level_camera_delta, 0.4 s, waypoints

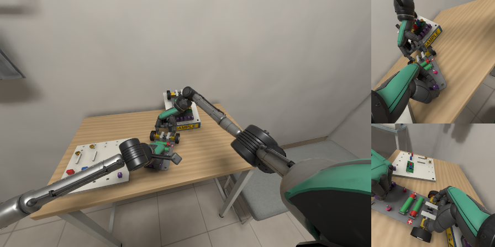R -83 445 472, -5 94 -33, -99 -1 13, 37, tips 16 11 124, 15 82 126, 6 43 75, -10 40 66, -21 39 59. L -85 461 307, 3 100 1, -12 1 -99, 6, tips 16 -32 124, 15 -60 126, 7 -45 63, -10 -43 56, -22 -42 50. Base. Head -24 34. Camera 1346, 2 63 78, 100 -4 0

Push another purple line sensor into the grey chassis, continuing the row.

R500510499499499500498t495503501i500500499m500500500r499500499l500500500 L500501501500498500507t500505500i500494499m499501509r500504506l500502504 B500500499 E501500
